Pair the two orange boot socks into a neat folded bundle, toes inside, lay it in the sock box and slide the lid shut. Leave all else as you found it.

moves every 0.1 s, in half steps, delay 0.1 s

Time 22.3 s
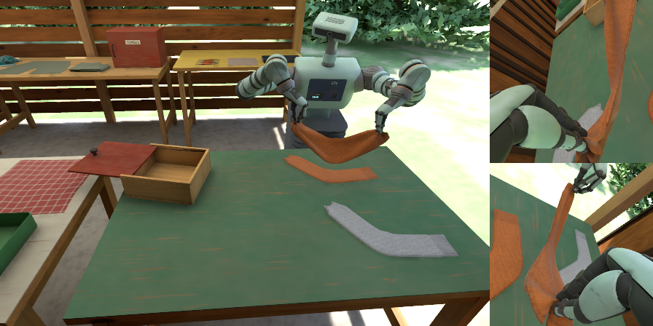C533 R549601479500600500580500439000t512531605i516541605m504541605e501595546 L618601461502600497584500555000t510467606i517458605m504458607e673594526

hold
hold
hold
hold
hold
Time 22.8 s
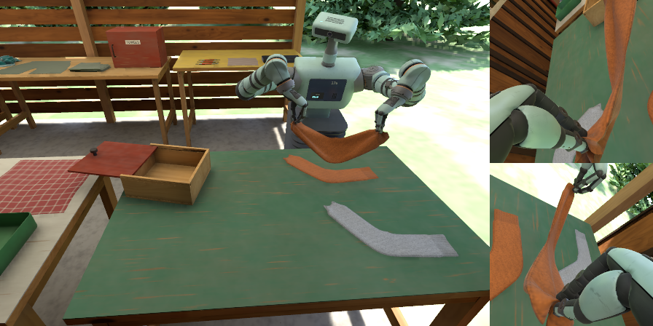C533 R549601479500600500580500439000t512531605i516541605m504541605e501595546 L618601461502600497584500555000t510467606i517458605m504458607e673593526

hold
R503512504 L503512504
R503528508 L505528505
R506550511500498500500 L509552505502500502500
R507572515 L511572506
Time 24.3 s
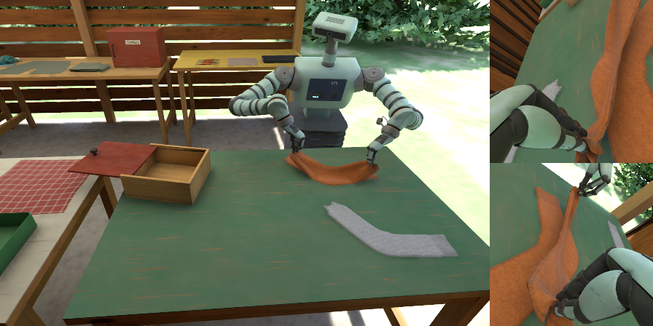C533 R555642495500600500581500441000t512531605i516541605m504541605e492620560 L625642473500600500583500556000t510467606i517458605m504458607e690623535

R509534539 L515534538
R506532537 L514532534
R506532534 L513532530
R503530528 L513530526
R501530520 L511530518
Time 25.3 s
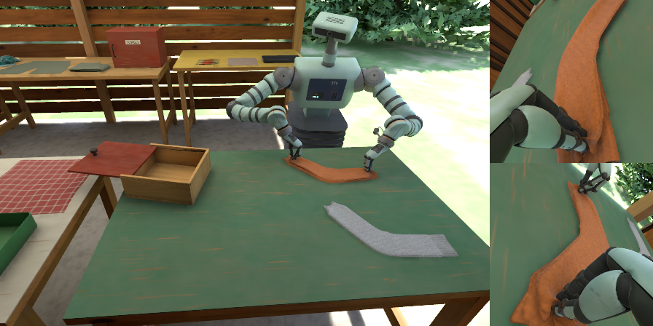C533 R556659507500600500581500441000t512531605i516541605m504541605e488630571 L631659485500600500583500556000t510467606i517458605m504458607e700636546

R497502505t501490499i501515501m500516500 L505502503t502514499i500484501m500487499
R495500505t501489499i500518500m500513500 L505502505t503513498i500483500m500485498
R495500505i500514498m500510500 L505500505t502513498i500484498m501487498
R495500505i500513497m500505500 L505500505t501505499i500488497m500491499
R495500505i500504499 L507500505i500495499m500498500
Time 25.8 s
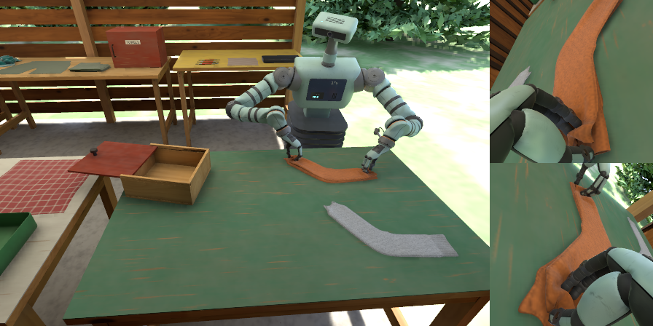C533 R555660508500600500581500441024t513521604i517558605m504557605e487630573 L632660486500600500583500556026t513480604i518441605m504441605e701637547

R495500505i500500501 L507500505i500501501
R495500505i500497501 L505500505i500504501
R495496505t500496500i500502501m500504500 L505496505t500505500i500498500m500496500
R497480505498502498500t500491500i500508500m500509500 L505478503t500507500i500495500m500494500
R498464500495506495500m500508500 L503458504t500506500
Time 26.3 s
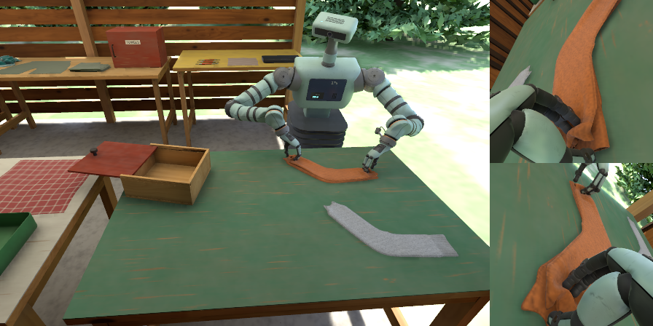C533 R554659509500600500581500441028t513519604i517560605m504560605e486629574 L634659487500600500583500556029t513481604i518440605m503440605e703636548

R499460496492512491500i500505500e495494505 L500452502
R501466494492518489500e495502509 L498456502
R501478496492516491500 L500466502
R500486498493510495500 L500480502
R500494500497504496500 L500490502
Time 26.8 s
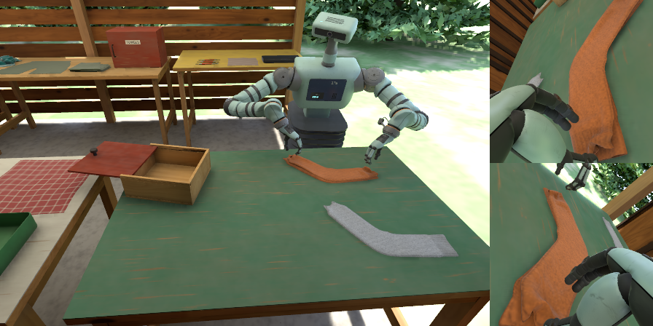C533 R554650508507600494573491433044t513511604i518568605m503568605e484627576 L634648487500600500583500556040t513487604i518434605m503434605e704630545

hold
R500500502
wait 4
L500502500
hold
hold
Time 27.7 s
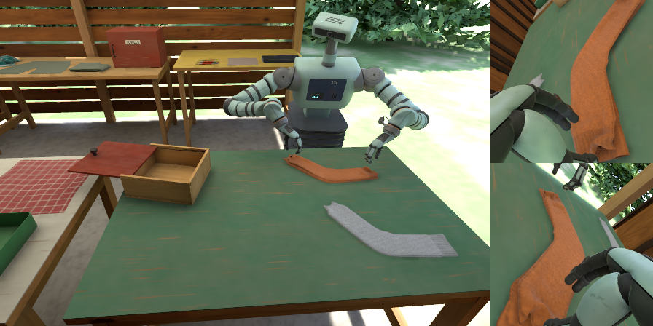C533 R554650508508599492572489431044t513511604i518568605m503568605e484628577 L634647487500600500583500556040t513487604i518434605m503434605e704629544

hold
R501512506500500502500t500495500i500505500m500505500 L509494503t500503500i500497500m500497500
R500526510 L517486505498502500500
R499530508500500502500 L534474508498504502500
R501532506 L549462512499506504500
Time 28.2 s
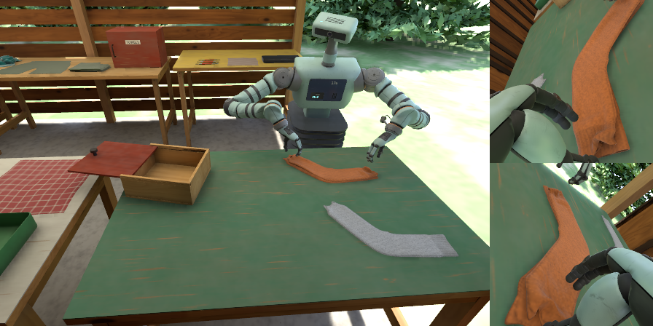C533 R554653509507599493572490431052t513507604i518572605m503572605e484629578 L636645487500600499584500555045t513489604i518432605m503432605e705629545

R501536504500500502500 L557454513497506505500
R501534504t500504500i500497500m500497500 L561452512497506505500
R502522502t500507500i500495500m500495500 L563452514498508502500e534476521
R504506497i500495500m500495500 L563450514498508502500
R505504495i500495500m500495500 L561452512499508504500
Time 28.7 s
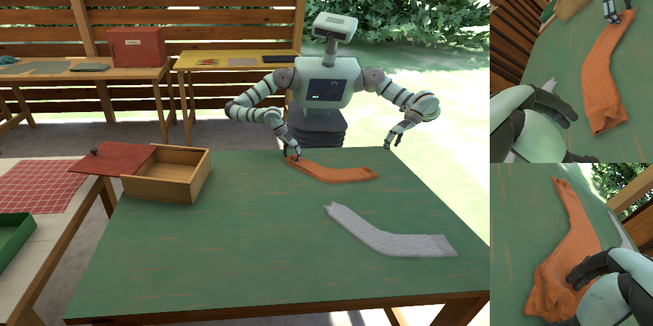C533 R554660509507600493572491431051t512507604i518570605m503570605e485633580 L651634490496600497587505550046t513490604i518432605m503431605e716622551

R505504495t500505500i500495500m500495500 L561454510499506504500
R505504495i500495500m500495500 L559454510498506502500
R505504495t500505500i500495500m500495500 L551458512500506502500
R505504495t500505500i500495500m500495500 L536470508500504502500
R505504495t500505500i500495500m500495500 L521482505500502502500
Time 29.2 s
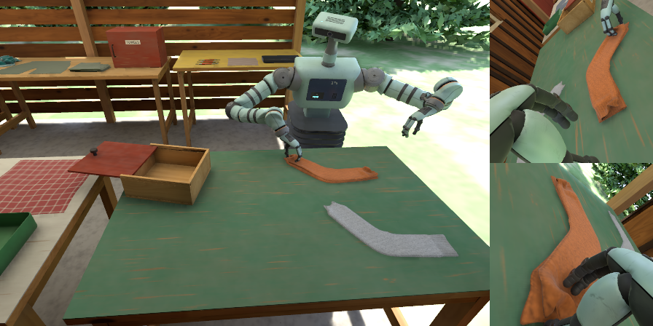C533 R555660508506600493572491431040t512510604i518563605m504563605e486633578 L667621493493600496589509544046t513490604i518432605m503431605e724614557

R506504497t500505500i500495500m500495500 L511494502
R506504497t500505500i500495500m500495500
R505504495t501506500i500495500m500495500
R505504495i500495500m500495500
R506504497t501506500i500495500m500495500
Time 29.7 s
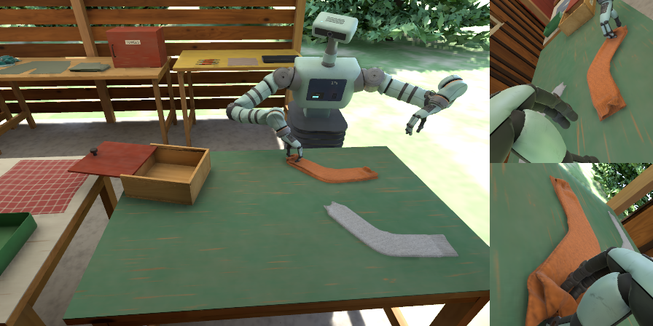C533 R557660506506600493572491431028t512514604i518555605m504555605e487634576 L670618493492600496590509543046t513490604i518432605m503431605e725613558

R506504497t500506500i500495500m500495500
R505504495t500506500i500495500m500495500
R505504495t500506500i500495500m500495500
R504504497t500506500i500495500m500495500
R504504497t500506500i500495500m500496500
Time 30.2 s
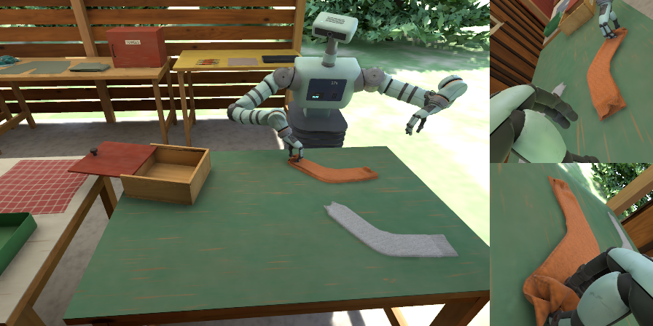C533 R558660505506600493572491431015t513519605i518547605m504547605e488634574 L670618493492600496590509543046t513490604i518432605m503431605e725613558

Rt500506500i500495500m500495500
Rt500506500i500495499m500496500
Rt500507500i500495499m500495500
Rt500508499m500495500
Rt500509499m500497500
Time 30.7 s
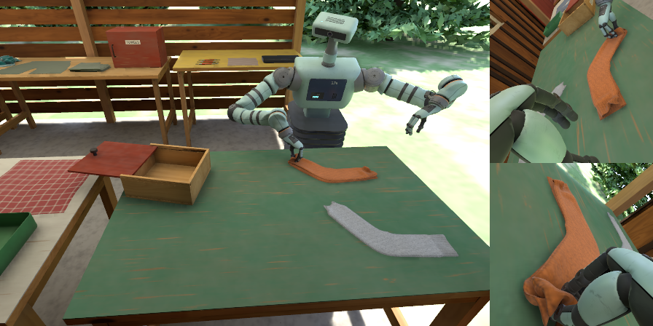C533 R559660505507600493572490431004t513525606i518540605m504541605e489635574 L670618493492600496590509543046t513490604i518432605m503431605e725613558

Rt500509498i500498499
R502500500502498500500t501515496i499494498m500497498
R506492499502498502500t501520494i499491496m500495497
R513476494503496504500t501520493i499490495
R523456490505494505500m501495497
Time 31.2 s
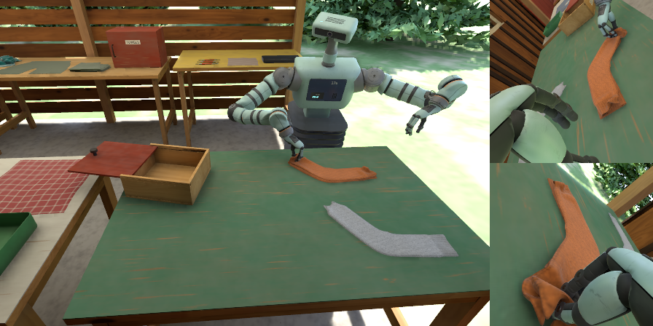C533 R560659504506600494573492432001t513526606i520539605m503540605e489634573 L670618493492600496590509543046t513490604i518432605m503431605e725613558

R532446486508494509500t501520493e525466441
R539444481508492511500
R547448478510490512500 L500500502
R553456475513490514500
R558468472511490514500
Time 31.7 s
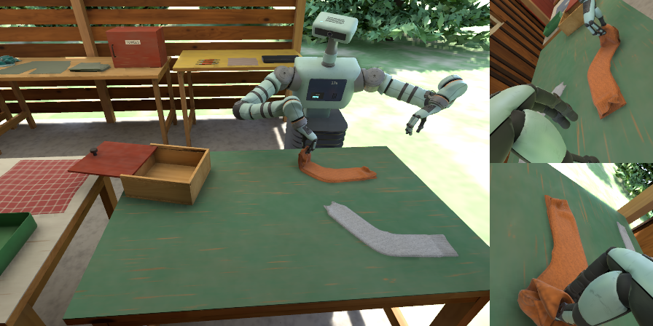C533 R570645499496600503578505438001t511527605i514540604m504540605e497624556 L670618493492600496590509543046t513490604i518432605m503431605e725613558

R562480471511488516500
R562492471511488516500m500495498
R564504471511490516500
R562516471509490517500
R556526472509490515500
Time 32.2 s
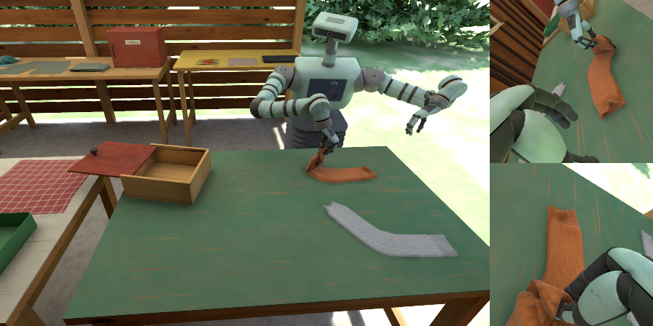C533 R586642490479597513582525448000t511527605i514540604m503540605e517614539 L670618493492600496590509543046t513490604i518432605m503431605e725612558

R549532478506492513500
R541536481504494511500
R536538484504494510500
R530540487503494508500
R523532490t503518494i502491496m501497498
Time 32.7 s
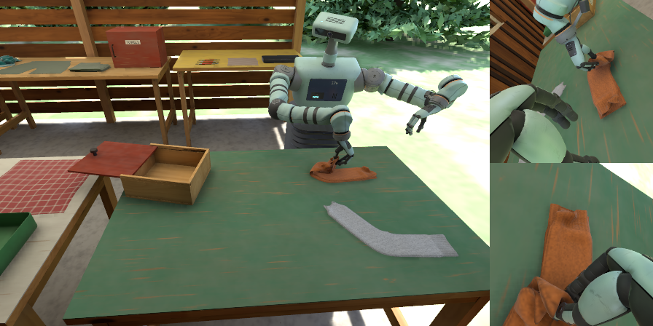C533 R598651484467593518582538456000t511527605i514540604m503539605e538613533 L670618493492600496590509543046t513490604i518432605m503431605e725612558

R511516496t502508497i503499499m500506500
R504504499498500500500t501496499i502514501m500516500
R504500499t500491499i501518501m500519500
R504500499500500500500t500488500i500519500m500515500
R504500499t500493500i500511500
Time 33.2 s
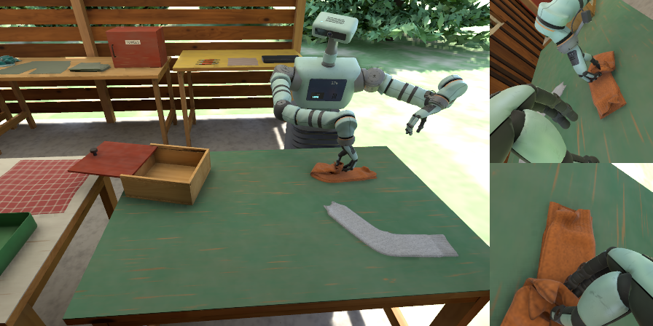C533 R601654483465592517582539457019t513523604i518553605m503555605e544614532 L670618493492600496590509543046t513490604i518432605m503431605e725612558

R504500499
R504498499i500501500
R502496500500500498500t500497500i500503500m500503500
R498490502497500496500t500493500i500507500m500508500
R491478506495500493500
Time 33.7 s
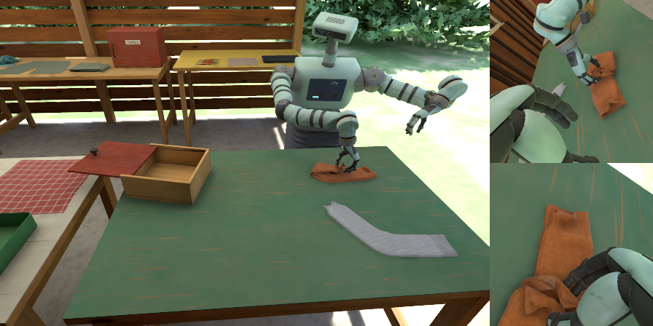C533 R603654482466592518582539457031t513517604i518561605m503561605e545613532 L670618493492600496590509543046t513490604i518432605m503431605e725613558

R483462509493500485500
R476458512490500479500
R468466514488500478500
R460478513488500476500
R453492510487500472500e428546532
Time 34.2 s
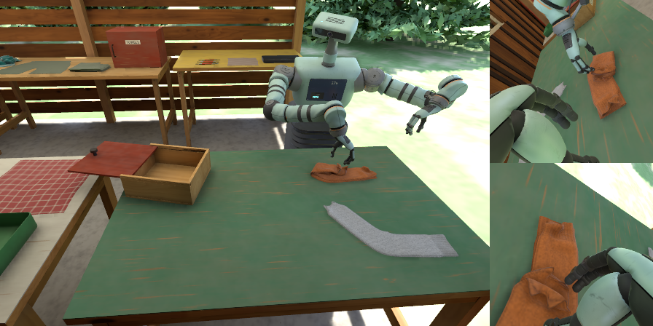C533 R597645484482598508587520454044t513511604i518568605m503568605e532614534 L670618493491600496590509543046t513490604i518432605m503431605e725613558

R447504511487500470500
R445510511485500470500
R447510511485500472500
R449510511487500474500
R457508509488500478500
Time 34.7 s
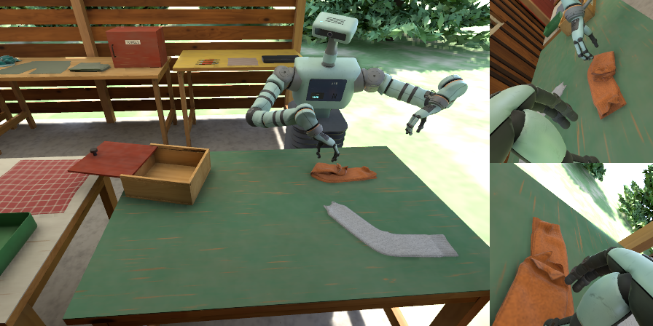C533 R585646486507600496588492454045t513511604i518568605m503568605e513628546 L670618493492600496590509543046t513490604i518432605m503431605e725613558

R471506507491500485500
R485504505497500492500
hold
hold
hold
R499518494
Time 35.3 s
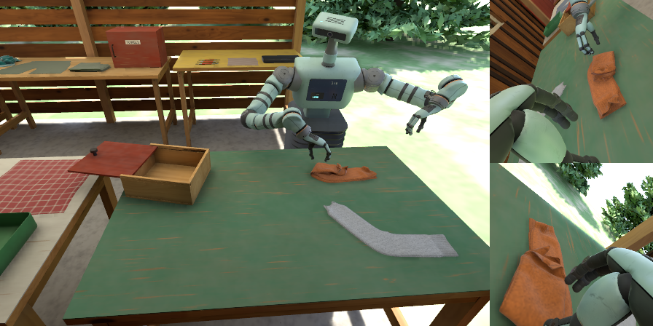C533 R579647487519598489586478455045t513511604i518568605m503568605e506634554 L670618493492600496590509543046t513490604i518432605m503431605e725613558

R498534488500498498500
R498538490
R499538496500500500500
R500536500
R500532502t500503500i500497500m500497500
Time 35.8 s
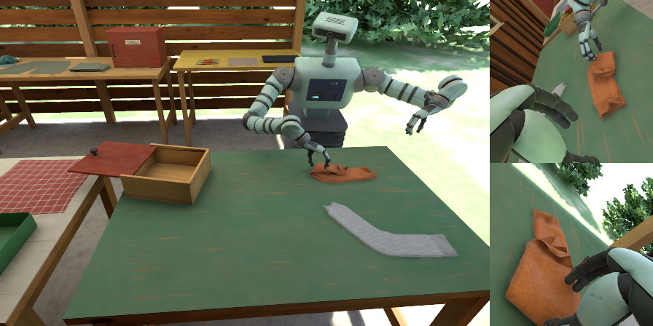C533 R578655485519598490587478455045t513511604i518568605m503568605e508638555 L670618493492600496590509543046t513490604i518432605m503431605e725613558

R502520500t500505500i500495500m500495500
R504506499t500505500i500495500m500495500
R504500499t500505500i500495500m500495500
R504500499t500504500i500495500m500495500
R506500499t500504500i500495500m500495500
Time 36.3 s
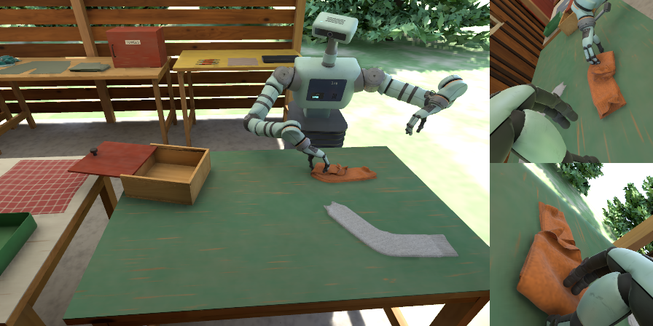C533 R579659484519598490587478455035t513516604i518563605m503563605e509640555 L670618493492600496590509543046t513490604i518432605m503431605e725613558

R506500499t500504500i500495500m500495500
R506500499t500504500i500495500m500495500
R504500499t500504500i500495500m500495500
R504500499t500504500i500495500m500495500
R506500499t500504500i500495500m500495500
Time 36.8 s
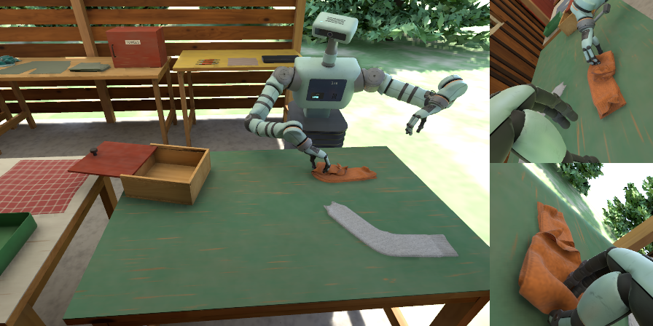C533 R581659484519598490587478455023t513520604i518556605m503557605e511640554 L670618493492600496590509543046t513490604i518432605m503431605e725613558

R506500499t500504500i500494500m500494500
R504502499t500505500i500494500m500494500
R504502499t500505500i500494500m500494500
R504500499t500505500i500493500m500494500
Rt500506500i500493499m500493499
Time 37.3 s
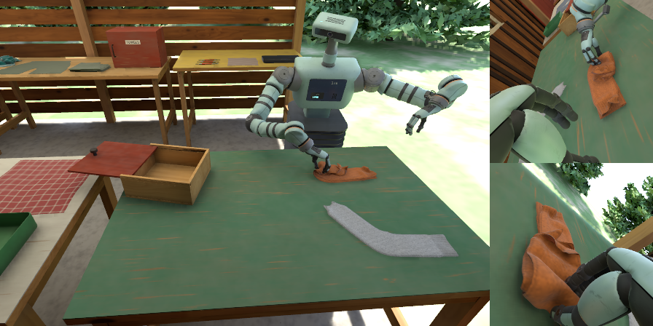C533 R582659483519598490587478455011t513525605i518549606m503550606e512640553 L670618493492600496590509543046t513490604i518432605m503431605e725613558

Rt500507499i500492498m500493499
Rt500505499i500492498m500493499
Rt501504499i500497499m500493499
Rt501511497i499494498m501496498
Rt502518495i498492497m501495497
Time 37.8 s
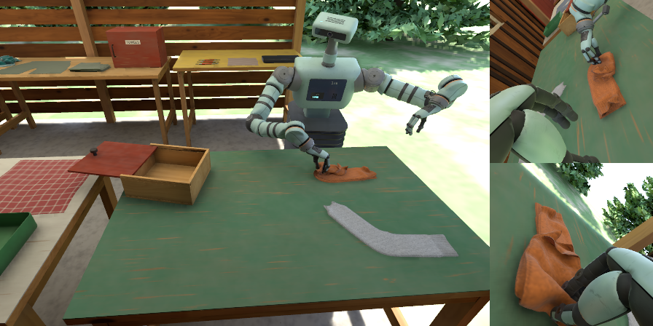C533 R583659483519598490587478455006t512525606i519543606m503544607e512639553 L670618493492600496590509543046t513490604i518432605m503431605e725613558

R502500502500498502500t502522493i498489495m501494496
R507492503501496504500
R517480505502492510500
R530462509503484516500
R540450509504480522500
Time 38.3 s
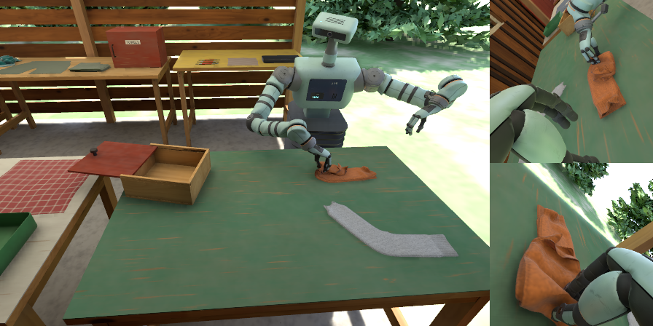C533 R584658483517598491588481457004t511526606i516542605m503543606e513637551 L670618493492600496590509543046t513490604i518432605m503431605e725613558

R548448506502478524500
R553452501502478524500
R556460497502478522500
R559470492500478522500
R563480489498478523500
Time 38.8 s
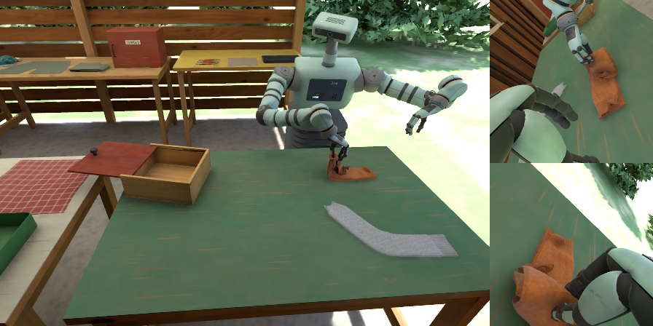C533 R597644484496600495597503477004t511526606i515543606m503543606e526621537 L670618493492600496590509543046t513490604i518432605m503431605e725613558

R567490491497478521500
R568500497495480519500
R567510503495482517500
R566518507495482517500
R561524510495482517500
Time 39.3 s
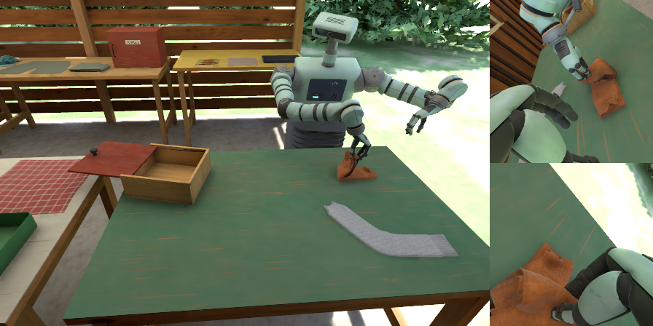C533 R613642481479597490598521495004t512526606i515543605m503542606e550611532 L670618493492600496590509543046t513490604i518432605m503431605e725613558

R553528511492482515500
R544530511492484514500
R536534508494486513500
R526530508496488511500t502519494i501490496m501496498
R515514506t501505498i502504500m500509500
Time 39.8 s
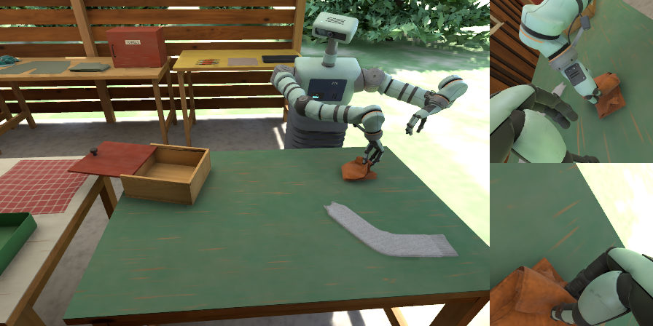C533 R629651483466592481592537510004t512526606i515543605m503542606e569609534 L670618493492600496590509543046t513490604i518432605m503431605e725613558

R507504503t500486500i502520502m500521501
R502500502t500477499i502534500m500529500
R502500502t500475499i501528498
R505500503t500486499i501516498m500515499
R505500503i500504499m500507499
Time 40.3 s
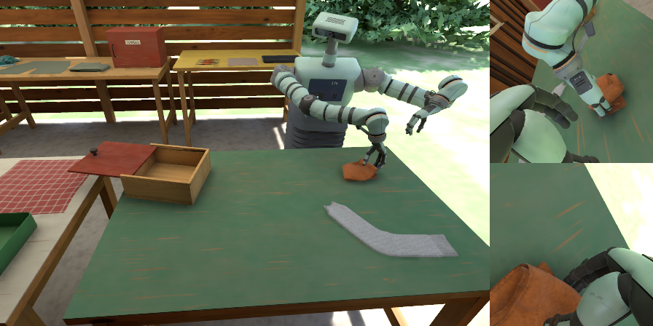C533 R632653483464591479591539512049t513509605i518571607m503569606e573608536 L670618493492600496590509543046t513490604i518432605m503431605e725613558

R505498503
R505498503
R503500504
R500496502500500498500
R500484502501500494500
